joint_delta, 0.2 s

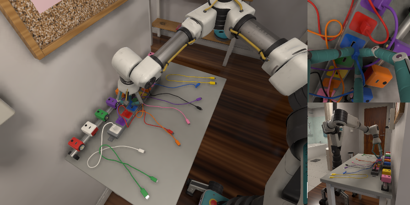R joints 108 40 -111 114 78 -78 79, 632 -165 65, 24 -13 -96, 97 -5 24, 2, tips 0 -15 197, 4 1 199, -2 0 199. Torso joints 276. Base. Camera 277 201 681, 32 -53 -79, -88 -47 -4

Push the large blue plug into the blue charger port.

R496490493498488492518550t500527489i462479476m539478474 B500500500
